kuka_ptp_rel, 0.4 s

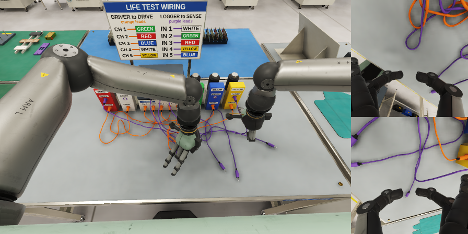R joints 104 49 -122 116 -75 -13 163, 479 -325 118, 12 -22 -97, 98 -11 14, 23, tips 0 -21 129, 23 102 129, 0 19 130, -23 103 129. L joints 91 2 -109 94 -67 12 -47, 388 -66 83, -23 -5 -97, 63 -77 -11, 24, tips 0 22 129, 23 -103 129, 0 -20 130, -23 -101 131. Torso joints 776. Base. Head -2 53. Camera 130 -4 694, 60 -2 -80, -3 -100 0

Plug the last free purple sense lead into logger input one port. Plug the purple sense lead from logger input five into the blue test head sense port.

R: PTP_REL {A1 -5.64, A2 3.49, A3 -1.57, A4 -8.31, A5 2.63, A6 0.79, A7 4.51}
R: GRIP(23.6)
L: PTP_REL {A1 0.00, A2 -13.50, A3 -4.36, A4 -11.29, A5 0.41, A6 4.39, A7 -17.20}
L: GRIP(23.9)
